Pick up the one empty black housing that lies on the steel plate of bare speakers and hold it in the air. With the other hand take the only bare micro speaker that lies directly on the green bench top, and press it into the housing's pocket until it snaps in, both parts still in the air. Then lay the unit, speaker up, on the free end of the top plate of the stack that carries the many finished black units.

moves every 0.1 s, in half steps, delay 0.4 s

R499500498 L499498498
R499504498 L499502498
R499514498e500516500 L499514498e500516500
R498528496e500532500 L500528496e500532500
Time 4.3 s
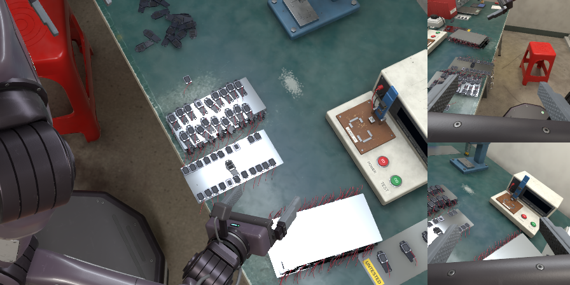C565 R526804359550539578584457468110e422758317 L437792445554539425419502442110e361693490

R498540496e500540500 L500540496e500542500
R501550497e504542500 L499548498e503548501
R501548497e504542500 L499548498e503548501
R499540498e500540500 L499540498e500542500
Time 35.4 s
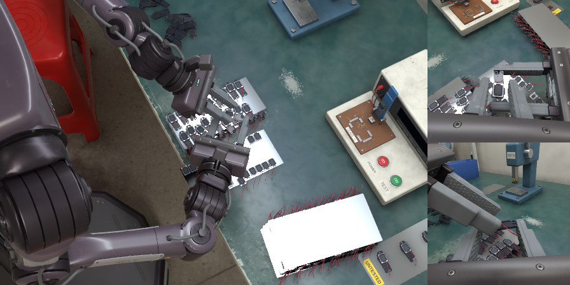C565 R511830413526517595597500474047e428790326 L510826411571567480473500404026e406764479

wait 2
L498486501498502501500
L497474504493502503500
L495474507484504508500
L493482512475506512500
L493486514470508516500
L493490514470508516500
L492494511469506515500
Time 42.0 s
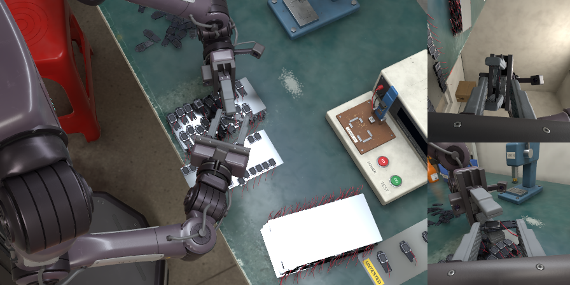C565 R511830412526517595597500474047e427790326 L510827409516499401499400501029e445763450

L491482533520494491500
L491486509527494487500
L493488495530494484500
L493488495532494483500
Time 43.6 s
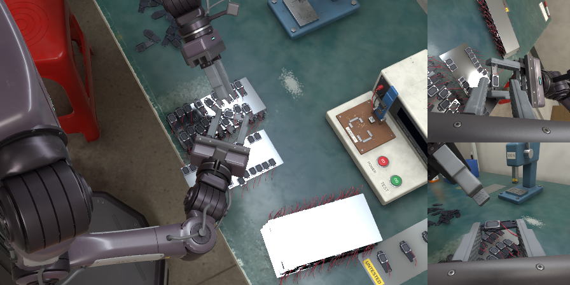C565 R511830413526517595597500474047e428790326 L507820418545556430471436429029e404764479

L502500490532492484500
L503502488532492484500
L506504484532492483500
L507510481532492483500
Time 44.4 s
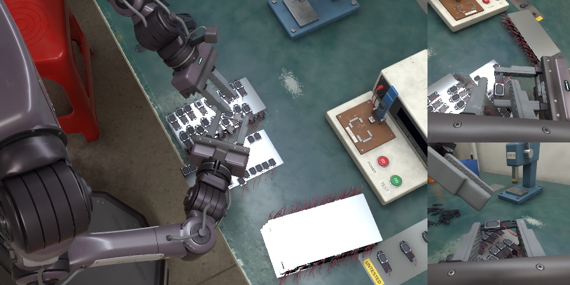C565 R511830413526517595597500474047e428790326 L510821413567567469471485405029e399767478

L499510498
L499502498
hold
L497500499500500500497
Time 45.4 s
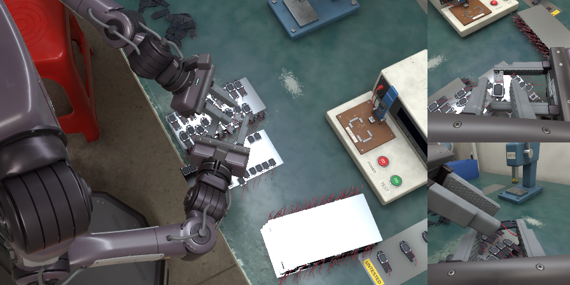C565 R511830413526517595597500474047e428790326 L510826411572566479473500404029e400770475

L499498498499500498497
hold
L497500499500498500497
hold
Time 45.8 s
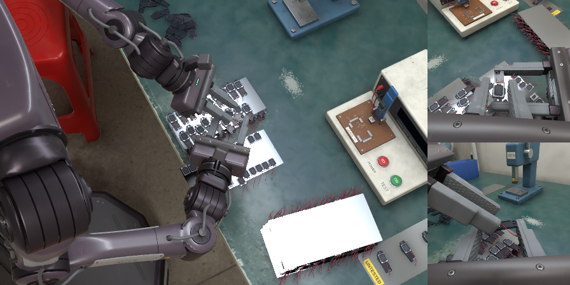C565 R511830413526517595597500474047e428790326 L510826411572566480473500404023e400770475

L499498498500500500497
L499498498
L499498498500500500497
hold
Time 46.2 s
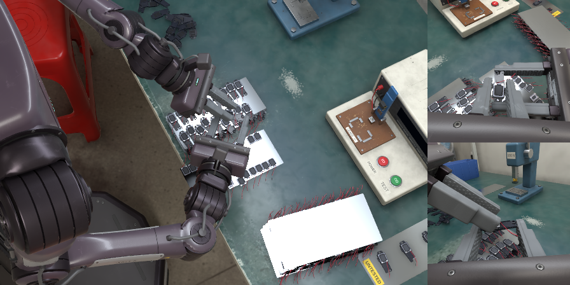C565 R511830413526517595597500474047e428790326 L510826411573566480474500404017e399770474

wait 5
L499500498
hold
L499500498
hold
hold
R499498498500500500524
hold
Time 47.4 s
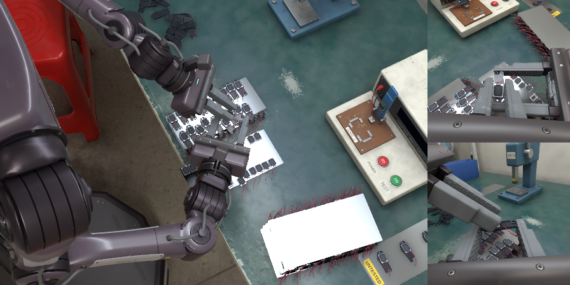C565 R511830412526517595597500474047e428790326 L511826411573566480474500404014e400770474

hold
hold
hold
hold
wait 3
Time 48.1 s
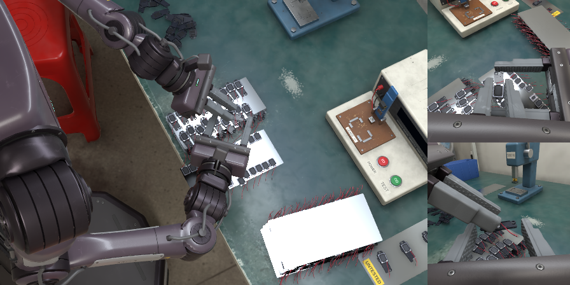C565 R511830412526517595597500474071e428790326 L511826411572566480474500404014e400770474

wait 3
R496498491 L501496506
R492494473 L504494518
R487490453 L510492535500504500500
R482488440 L514494549500514500500
R482488435 L518502551500522500500
R482488435 L518510547500530500500
R482488440 L515516540503534501500
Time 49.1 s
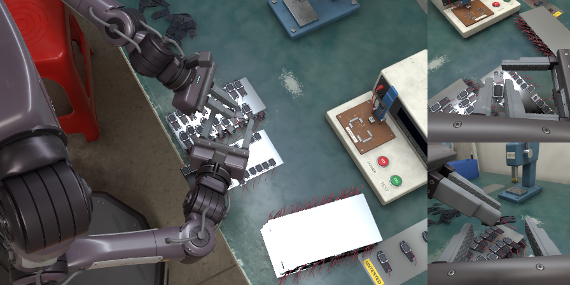C565 R510829409526517595596500474071e425789323 L511825414572566479473500404014e399769476

R484488443 L515518535503536501500
R486490451 L512520530500536500500
R488492461 L512520530500536500500
R492496473 L509522529501536502500
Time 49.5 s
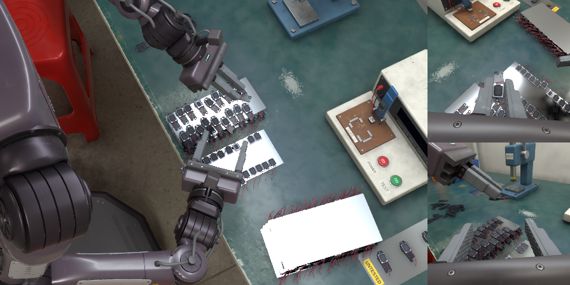C565 R506827394526518595596500474071e420787316 L516826425567566467456500410014e402763481

R497496488 L510524531501534502500
L510528531500534500500
L510534531500534500500
L508540525500528500500
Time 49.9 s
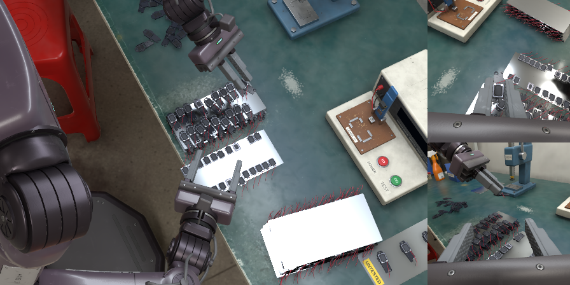C565 R503825385526517595596500474071e417786312 L519831432555566450432500426014e412759481

L504544513502516499500
L500542504503506501500e541496474
L498532501e527496483
L498520501e516498488
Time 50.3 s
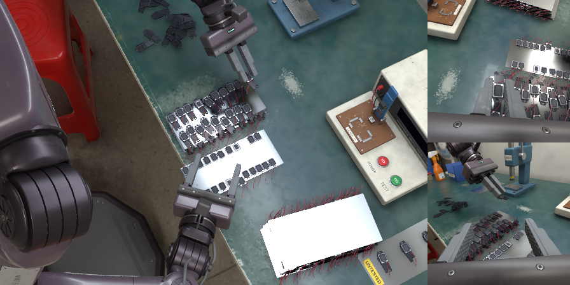C565 R503824384526517595596500474071e417786312 L521838439540566437416500446014e428756476

hold
hold
hold
hold
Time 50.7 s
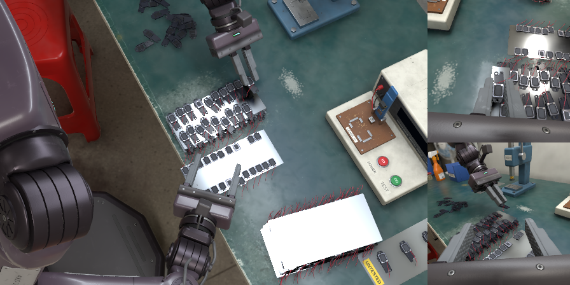C565 R503824384526517595597500474071e417786312 L522847441537567435413500451014e434756472

L497498499
R496498497
hold
L497498499
hold
L497498499
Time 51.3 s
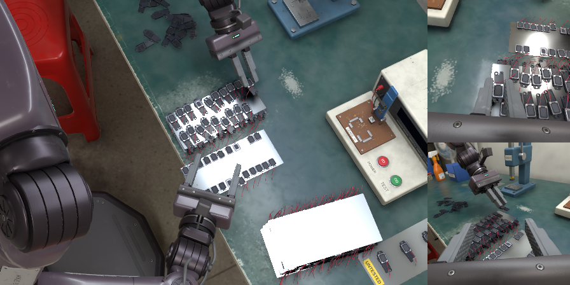C565 R503824384526517595597500474071e417786312 L522848441537567436413500450014e434756472

hold
L502500490
L509504478
L513510472
L512516474499500498500
L509518482
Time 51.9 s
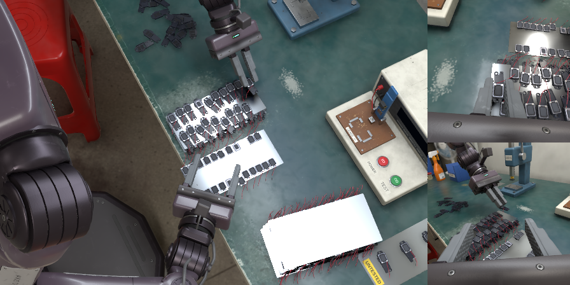C565 R503824384526517595597500474071e417786312 L522848440537567436413500450014e434756472

L503518492
L499512498
L497508499
L497504499
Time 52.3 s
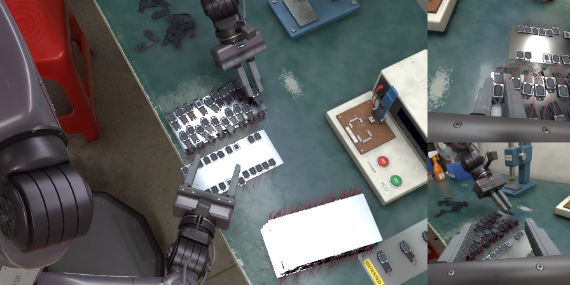C565 R503824384526517595596500474071e417786312 L525851435537566435413500451014e438758466

hold
L497498499500500500508
hold
hold
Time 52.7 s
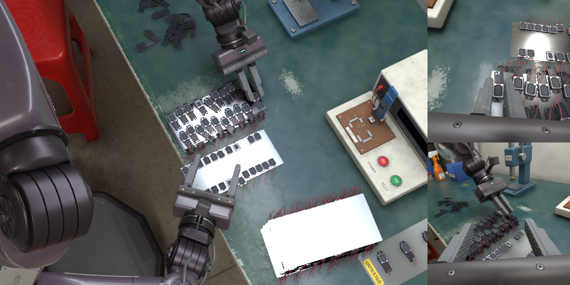C565 R503824384526517595597500474071e417786312 L525854435537566435413500451014e440759464

hold
hold
hold
hold
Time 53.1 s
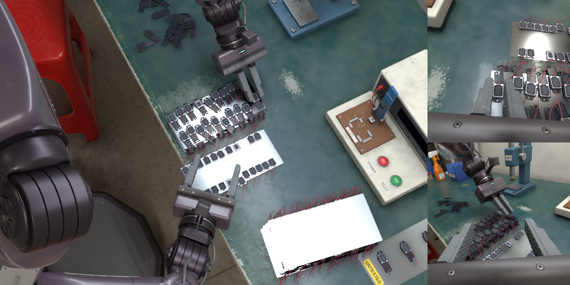C565 R503824384526517595597500474071e417786312 L525854435537566435413500451017e440759463

hold
hold
hold
L497488499
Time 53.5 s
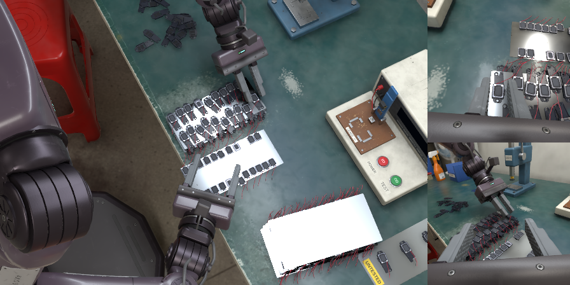C565 R503824384526517595597500474071e417786312 L525854435537566435413500451022e440759463

L498476501
L495462504
L492450506500500500523
L487442515e475468545
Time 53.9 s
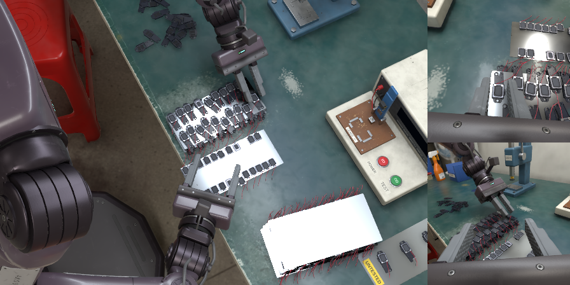C565 R503824384526517595597500474071e417786312 L525854435537566435413500451022e440759463

L484442521e474466543
L484446521e477474535
L485452520
L487460519
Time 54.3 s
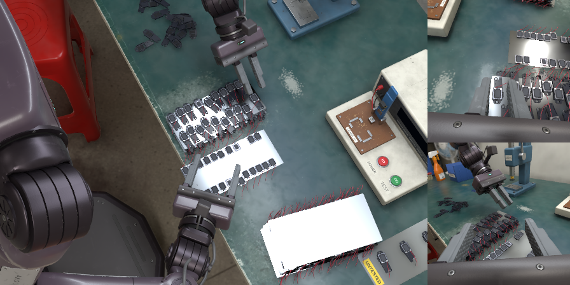C565 R503824384526517595597500474071e417785311 L524843437537567435413500450022e434754473

L489470514
L495482507
hold
hold
